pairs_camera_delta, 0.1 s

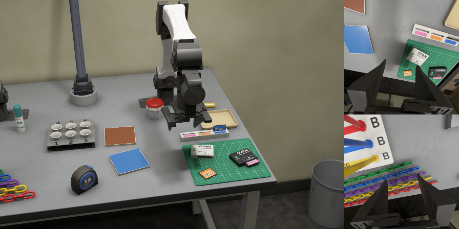R -544 83 1252, 2 81 59, 99 -12 12, 75. L 30 33 1352, -1 87 49, 97 -10 21, 75. Camera 852, 0 -85 -53

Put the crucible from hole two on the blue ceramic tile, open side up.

L: grip=-4
